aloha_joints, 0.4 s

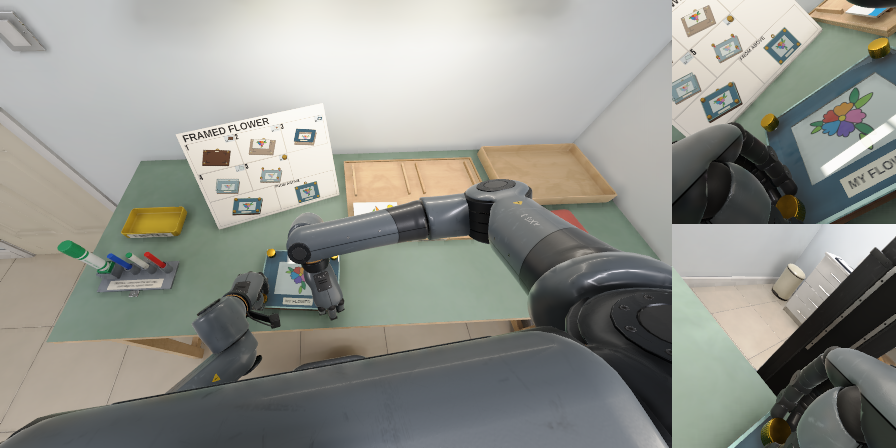R joints 54 31 -85 104 91 -87 -110, 311 -29 804, 0 1 -100, -98 -20 0, 20, tips 17 27 124, 25 64 125, 6 63 125, -13 40 67. L joints -19 44 -48 126 -18 -58 61, 349 150 804, -1 -1 -100, -100 7 1, 20, tips 17 -27 125, 25 -64 125, 6 -63 125, -13 -40 67. Torso joints 728. Base. Head -9 57. Camera 119 -11 1470, 54 -8 -84, -16 -99 0
[-0.325, 0.772, -0.833, 2.193, -0.315, -1.005, 1.062, 0.20, 0.017, -0.027, 0.125, 0.025, -0.064, 0.125, 0.006, -0.063, 0.125, -0.013, -0.040, 0.067, 0.939, 0.541, -1.492, 1.809, 1.596, -1.515, -1.916, 0.21, 0.017, 0.027, 0.124, 0.025, 0.064, 0.125, 0.006, 0.063, 0.125, -0.013, 0.040, 0.067, 0.728, 0.000, 0.000, 0.000, -0.156, 0.996]

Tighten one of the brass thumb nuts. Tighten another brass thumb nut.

[-0.068, 1.128, -0.970, 2.226, 0.135, -0.635, 0.636, 0.00, 0.020, -0.059, 0.111, 0.024, -0.052, 0.120, 0.006, -0.052, 0.118, -0.013, -0.040, 0.063, 0.802, 0.725, -1.388, 1.925, 1.583, -1.237, -1.523, 0.00, 0.020, 0.057, 0.111, 0.024, 0.052, 0.119, 0.006, 0.053, 0.118, -0.013, 0.040, 0.063, 0.728, 0.000, 0.000, 0.000, -0.156, 0.996]
